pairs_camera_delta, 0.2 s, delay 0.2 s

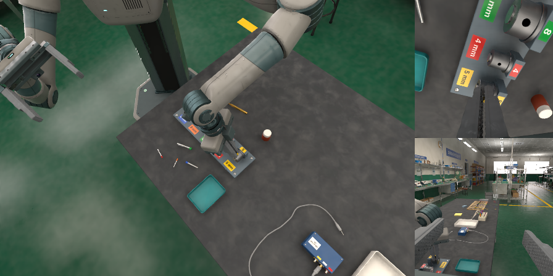R -356 -103 548, 77 59 -25, -63 77 -13, 128. L 88 49 774, 41 47 78, 33 -87 36, 5. Camera 793, -8 -40 -91

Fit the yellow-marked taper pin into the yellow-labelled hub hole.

R: position x=+1 y=+1 z=+0 | L: position x=+1 y=+4 z=+10 rotation rx=+0.4 ry=-0.5 rz=+0.2 grip=-5
